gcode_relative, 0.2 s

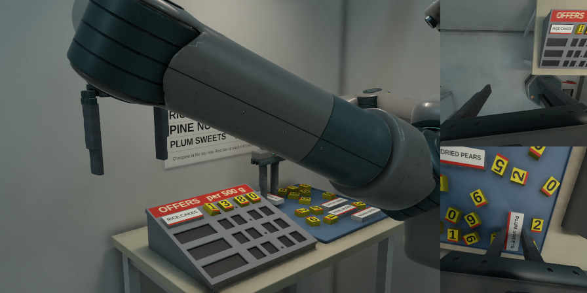R 721 -300 42, 0 0 -100, 13 99 0, 39. L 500 417 335, 0 0 -100, 0 -100 0, 128. Base. Camera -121 850 510, 67 -72 -20, -73 -68 -2

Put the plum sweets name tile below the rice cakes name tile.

T1 G91 G1 X-2.1 Y9.8 Z40.4 A0.1 B-1.3 C-6.4 S33.1
